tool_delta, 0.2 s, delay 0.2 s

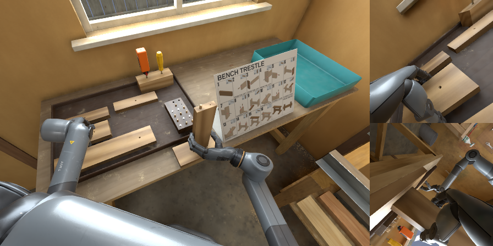R 64 547 345, -43 -1 90, -90 1 -43, 63, tips 17 8 124, 27 88 125, 6 88 124, -16 88 121. L -433 635 408, 0 100 3, 42 3 -91, 91, tips 17 8 123, 29 -103 125, 6 -98 124, -17 -98 121. Base. Camera 1499, 0 80 60, 100 0 0

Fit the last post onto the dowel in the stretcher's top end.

R504500500500501500485t507548487i501473497m498482497r495493500 L500500500500500500479t503444495i498529504m500515500r501509501 B500500500
